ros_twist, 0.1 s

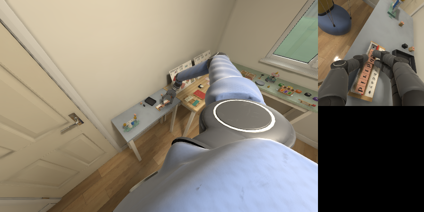R 652 -658 53, 5 69 -72, 90 28 33, 12, tips 0 -19 176, 15 12 177, -15 20 178. Base. Head -43 49. Camera 112 -65 935, 48 -45 -76, -68 -73 0

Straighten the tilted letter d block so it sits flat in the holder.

twist: {linear: {x: -0.001, y: 0.003, z: 0.004}, angular: {x: -0.01, y: -0.05, z: -0.02}}
gripper: {position: 0.000}
thumb: {thumb_x: 0.000, thumb_y: 0.000, thumb_z: 0.000}
index: {index_x: 0.000, index_y: 0.000, index_z: 0.000}
middle: {middle_x: 0.000, middle_y: 0.000, middle_z: 0.000}
cmd_vel: {linear: {x: 0.000, y: 0.000}, angular: {z: 0.00}}
head: {pan: 0.00, tilt: 0.00}
